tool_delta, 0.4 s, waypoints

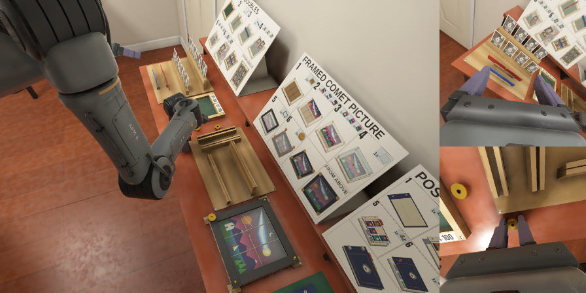R -144 797 640, 0 100 0, 35 0 -94, 24. L -374 635 1012, 76 53 38, 60 -34 -72, 94. Base. Camera 807, 0 78 62, 100 1 0

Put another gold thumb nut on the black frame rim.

R500500492499500499492 L500500500 B500500500
